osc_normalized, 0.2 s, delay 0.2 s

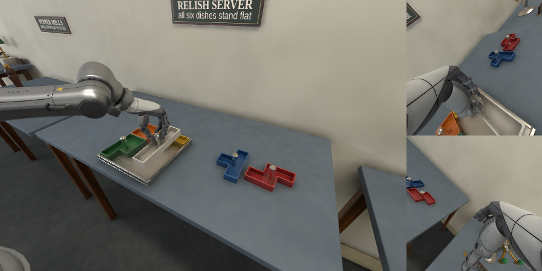R 377 -416 298, 0 0 -100, 100 0 0, 104, tips 9 -10 133, 25 112 135, 7 113 135, -11 113 131. L 544 292 133, 3 -1 -100, -77 64 -3, 14, tips 16 -35 134, 25 -65 136, 6 -65 135, -11 -60 131. Base. Head 15 36. Camera 137 22 473, 78 21 -59, 26 -97 0

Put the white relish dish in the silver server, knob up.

[0.000, 0.000, 0.000, 0.000, 0.000, 0.000, -1.00, 0.000, 0.000, 0.000, 0.000, 0.000, 0.000, 0.000, 0.000, 0.000, 0.000, 0.000, 0.000, 0.000, -0.002, -0.078, 0.000, 0.000, 0.000, 1.00, 0.000, 0.000, 0.000, 0.000, 0.000, 0.000, 0.000, 0.000, 0.000, 0.000, 0.000, 0.000, 0.000, 0.000, 0.000, 0.000, 0.000]
